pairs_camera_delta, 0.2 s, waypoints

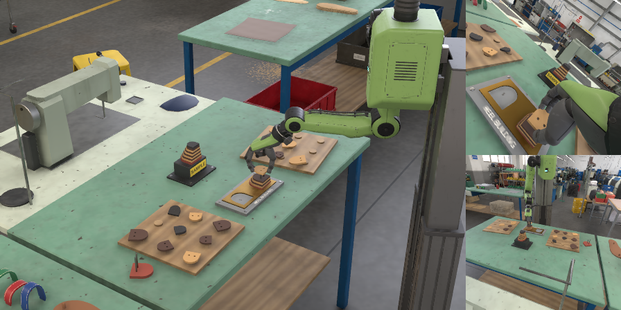R 94 46 2352, -1 87 50, -96 -16 24, 40, tips 14 18 124, 24 72 125, 6 74 125, -10 43 56. Base. Camera 1283, -1 -87 -49

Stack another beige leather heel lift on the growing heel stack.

position x=+1 y=+17 z=+10 rotation rx=+0.0 ry=+0.2 rz=+0.4 grip=-14 thumb thumb_x=+4 thumb_y=+32 thumb_z=-9 index index_x=-2 index_y=-16 index_z=-4 middle middle_x=+0 middle_y=-17 middle_z=-5 ring ring_x=+0 ring_y=-1 ring_z=+0 | base forward=+0 left=+0 turn_left=+0.0
